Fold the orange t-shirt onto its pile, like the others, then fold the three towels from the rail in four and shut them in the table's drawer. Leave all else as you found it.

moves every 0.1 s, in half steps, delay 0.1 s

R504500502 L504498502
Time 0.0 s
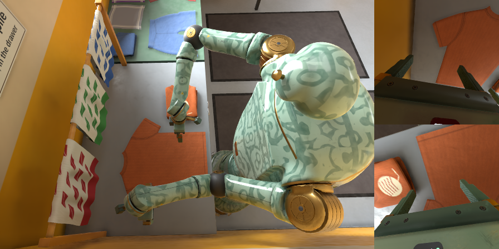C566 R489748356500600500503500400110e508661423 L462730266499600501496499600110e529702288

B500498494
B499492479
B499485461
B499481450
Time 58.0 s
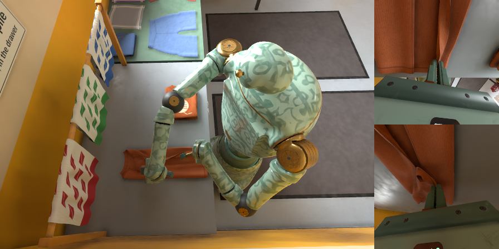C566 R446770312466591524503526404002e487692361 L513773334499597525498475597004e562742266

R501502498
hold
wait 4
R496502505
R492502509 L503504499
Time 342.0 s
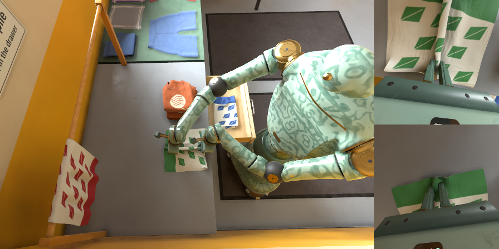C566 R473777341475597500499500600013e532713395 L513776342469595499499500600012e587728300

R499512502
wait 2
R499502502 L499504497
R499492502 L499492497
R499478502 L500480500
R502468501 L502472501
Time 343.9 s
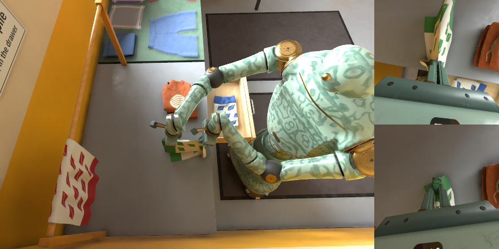C566 R472746341476597500499500600013e527701400 L513745342469595499499501600003e581719298

R502464501498500499500 L502466501e488476497
R500468500 L502468501e485472494
R500474500 L500474500e485470489
R500478500 L500480500e488474488
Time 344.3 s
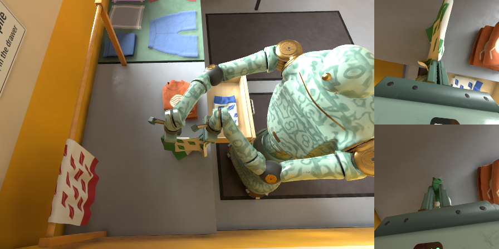C566 R472738341476597499499501600013e526698401 L513738342469595499499501600003e578714296

R500488500 L502488501e493484495
Le496492498
hold
L501504498
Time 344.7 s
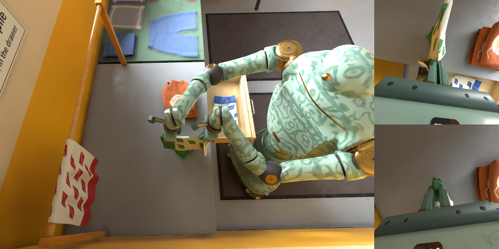C566 R472737341476597499499501600013e525697401 L513736342469595499499501600003e577712295

hold
hold
hold
hold
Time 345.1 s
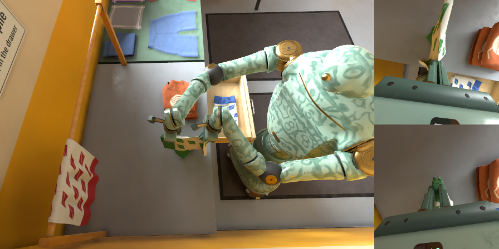C566 R472736341476597499499501600013e525697401 L513736342469595499499501600003e577712295

hold
hold
hold
hold
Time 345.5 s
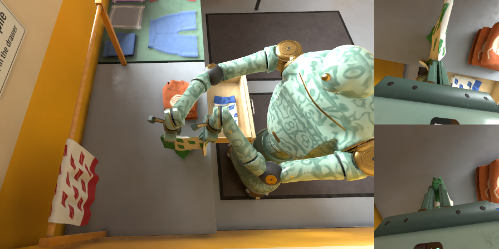C566 R472737341476597499499501600013e525697401 L513737342469595499499501600003e577712295

hold
hold
hold
hold
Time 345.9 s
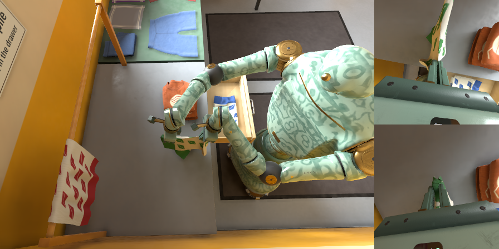C566 R472737341476597499499501600013e525697401 L513737342469595499499501600003e577712295

hold
hold
hold
R503500499
R506500492500498500500 L506500492501498498500
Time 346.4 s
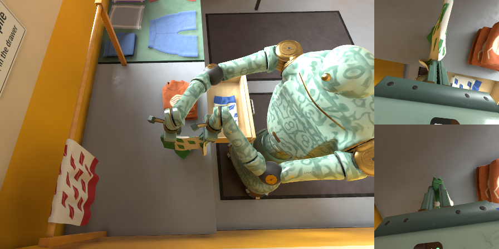C566 R473736341476597499499501600013e525697401 L513737342469595499499501600003e577712295

R509500484 L509500484
R511500479498498499500 L511500479498498499500
R512498477496500500500 L513500475496500500500
R513498475496500500500 L513500475496500500500
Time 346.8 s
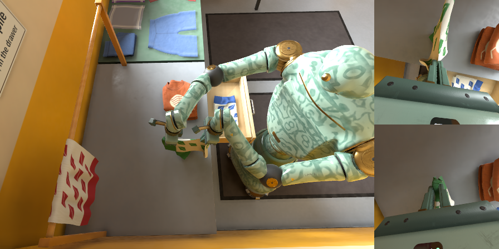C566 R475736337476597497498502600013e526697398 L515736337469595497498502600003e578713291

R514500473496500500500 L514502473495500498500
R515500471494500499500 L515502471495500498500
R515502471494500499500 L515500471494500499500
R515500470494500499500 L515500470492498499500
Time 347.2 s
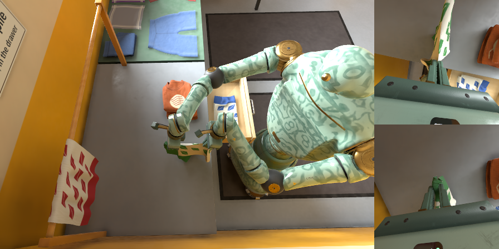C566 R477736331477597493498506600013e526697396 L518736331470595494498506600003e579713286

R514500467492500499500 L516502468492498499500
R514500467492500499500 L514502467492500499500e500474461
R516502468492498499500 L514502467490500498500
R514502467489500500500 L515500465490500498500
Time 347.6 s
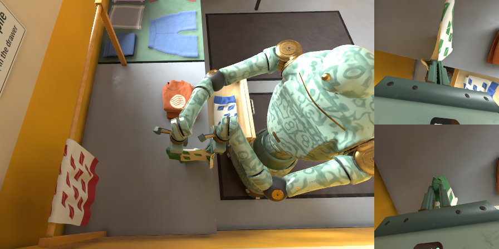C566 R481736324478597488498512599013e527698392 L521736324470595487498513599003e580710279

R514502467489500500500 L515502465490500498500e502476466
R517504462487500499500 L516504463490500498500e502468461
R516508459487500499500 L518508460488500497500e503472464
R515512461487500499500 L516512459486498496500e507480470
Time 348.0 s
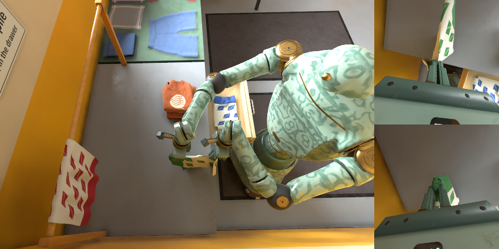C566 R484737314479595478499522598013e528699389 L525737315472594479498522598003e581706271

R514516463486498498500 L514518463486498496500e505480474
R510520472486498498500 L510520472486500498500e502480481
R507526484487500499500 L507524484487500499500e498484490
R504532502489500500500 L503530499488500497500
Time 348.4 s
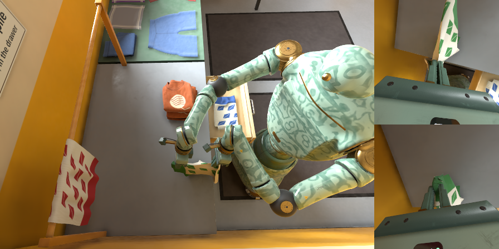C566 R486740309480593470498530595013e530703389 L526741310473592470498530595003e581704268

R502538516490500498500 L501540513490498498500
R500544526493500497500 L500546526492498499500
R499546532493500497500 L499546532492500499500
R499544532492498499495 L500542535495500498500
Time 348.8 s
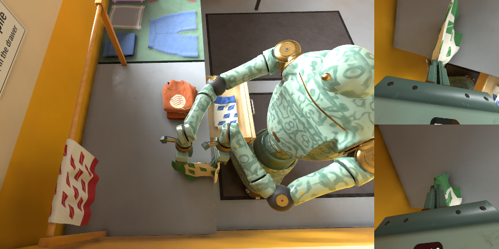C566 R486749314482592464499536593003e530710396 L526749314475590464498537593003e580707274

R500540535494498499500 L502538536495500498500
R499536537495500498500 L501536538494500499500
R498532539495500498500 L500534539496500500500
R499532541 L499532541496500498500
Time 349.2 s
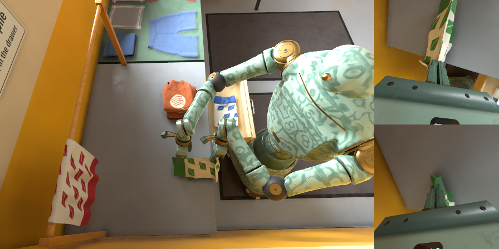C566 R486757322483590460498541591002e532716405 L526757322477589460498541591003e578710284

R500532544496500498500 L499530543
R499530541 L500530544498500499500e501516546
R499528541 L499528541
R499528541 L499528541
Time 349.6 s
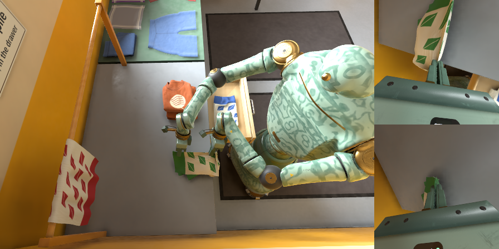C566 R486763331484589458499542591002e534720414 L526763331478588459498542591003e578714294

R499528541 L499528543
R499526541 L501526542
R498522539 L500520539
R498518534 L500516535
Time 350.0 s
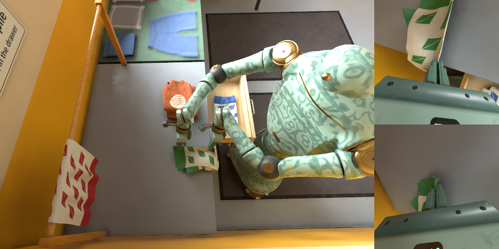C566 R485768340484589458499542591002e536722422 L526768340478588459498542591003e579715304

R501514529502500501500 L500514530502500501500
R500510526504500502500 L500512526504500502500
R500508524506500501500 L499510523506500501500
R499508522507500499500 L500508520506500501500
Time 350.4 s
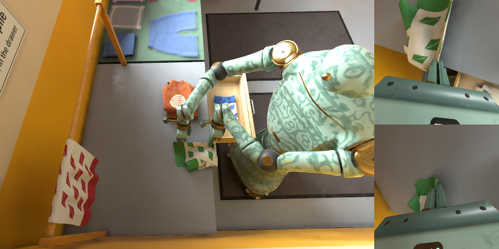C566 R485770346483590461498540592002e537722426 L526771346477589461498540592003e579715309

R499506517504500500500 L501506518506500501500
R500504511 L500504511
R500502504502500501500 L500502504
R502502501
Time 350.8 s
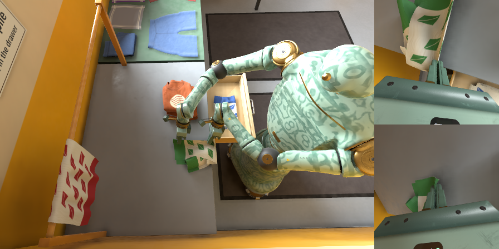C566 R485771348483591463498537593002e537722427 L526771349477590463498537593003e580715310

hold
hold
hold
R501502498500500500517 L500502500499502502517
R500500500 L502498501
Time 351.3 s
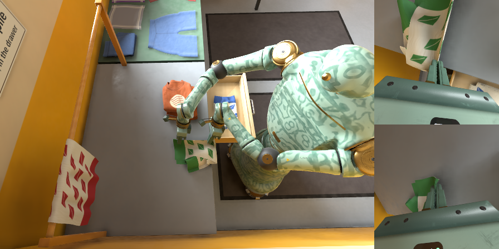C566 R485771348483591463498537593005e537722427 L526771349477590463498537593006e580715310

R500482504 L501482507
R501464512500498500504 L499464513500500500504
R500452515 L499452517e487470505
R500450515500500500504 L500450515500500500504e478450499
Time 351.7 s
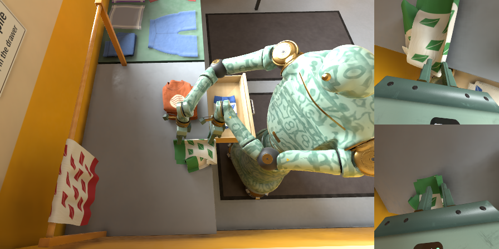C566 R485764350483591463498537593023e536719429 L526764351476590463498537593024e578712311

R500456511 L500456509e480452496
R500464504498502499504 L501464503500502500504e487466494
R501468503498504499500 L501470498498504499500
R501470503499506497504 L501470494497506501504
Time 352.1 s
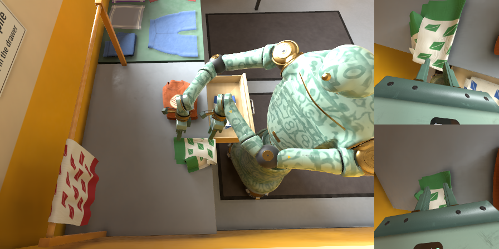C566 R485756352483591463499538593031e534715432 L526756352476590464500537593032e575705310

R501472503497510497500 L500472489497510501500
R500472504497512497505 L499474482496514500504
R502476505495516496500 L499476478494518499500
R503478503493520495503 L499478473494522499504
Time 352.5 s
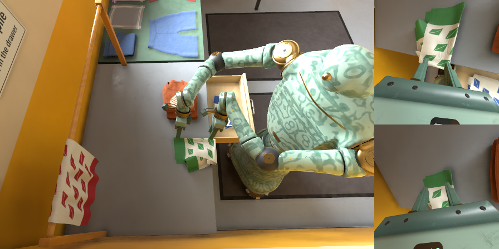C566 R485749353482591462509540591040e534712434 L525749349471589464509541591040e574702304

R504480502493522495500 L498482469494524499500
R504484500493524495504 L496486463494526499504
R506488496491524496500 L496488459493528501500
R507492494491524496500 L494492458493528501500
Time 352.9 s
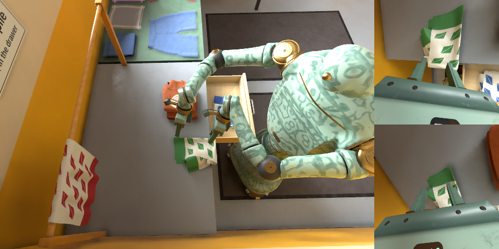C566 R486745353479589461524544587047e534711436 L525745342465587466525544586048e574702294

R508494492493524497500 L494496458493526501500
R508498491493522497500 L494498458495524502500
R509500489492520499500 L493500460495522502500
R509500489494516499503 L494500464495518502503e513512460
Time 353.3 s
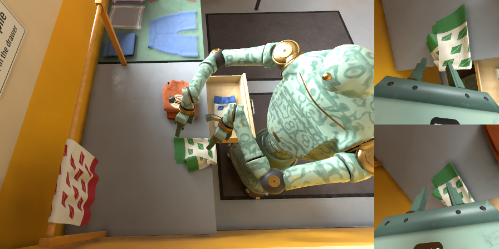C566 R488744351473587459541549577047e534712436 L523744332456585470541549577048e576704283

R505500493496510498500 L496500479497510503500
L499502493499504502500
hold
hold
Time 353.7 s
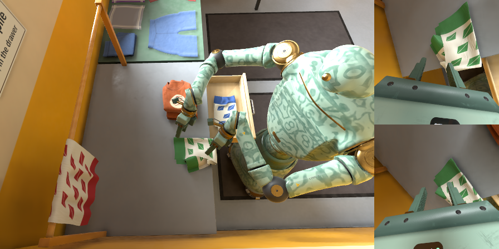C566 R488744350472587459545550574050e534713436 L523744329454584471545550574051e578706280

hold
hold
B496500498
R502502501 B486500494
B471500487
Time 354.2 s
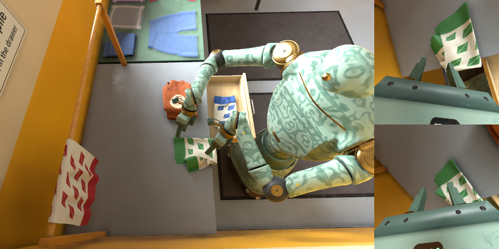C566 R489744351472587459545550574050e537713438 L523744330454584472545550574051e579706281

B457500481
B447501476
B443501474
B444501474
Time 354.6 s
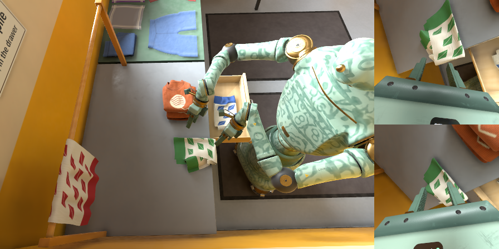C566 R510744370469587461550550571050e562713452 L543744347452584475550550571051e594706293

B449501477
B458500481
B470500487
B486500494
